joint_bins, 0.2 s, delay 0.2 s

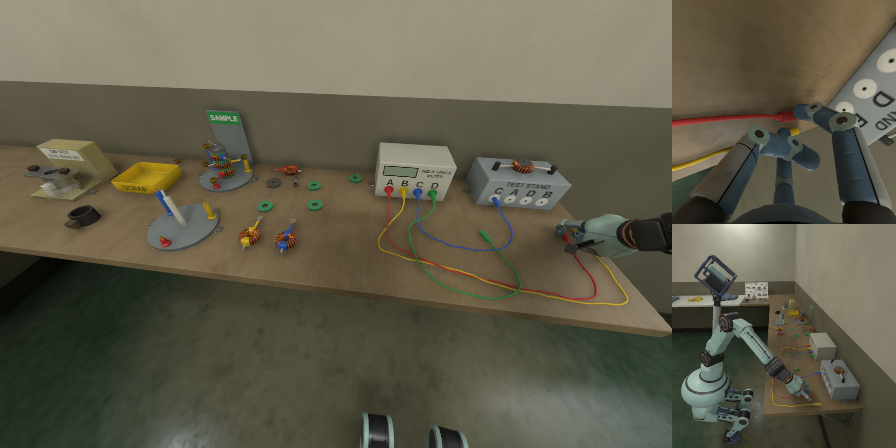R joints 38 20 90 55 33 -70, 588 -330 835, 65 -7 -76, 76 -8 65, 31, tips 0 28 102, 19 10 146, -18 11 147. Torso joints 34. Base. Camera 100 222 1279, 70 11 -70, 15 -99 0

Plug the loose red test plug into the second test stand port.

128 128 129 129 128 127 55 128 128 128 128 128 128 128 128 128 128 128 128 128
